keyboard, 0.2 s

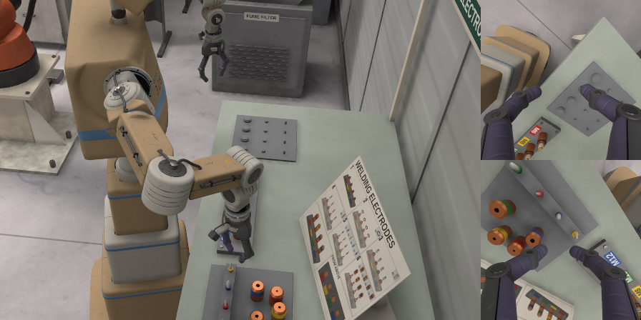R 25 1079 861, 0 100 0, -65 -1 76, 28, tips 0 -25 146, 0 19 147. L -61 1023 1622, 0 100 0, 79 0 61, 49, tips 0 33 146, 0 -33 147. Base. Camera 1245, 2 66 75, 100 -4 0

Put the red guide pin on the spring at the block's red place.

R> a5 f13 s15 x14 thumb 0 2 -3 index 0 -12 -5
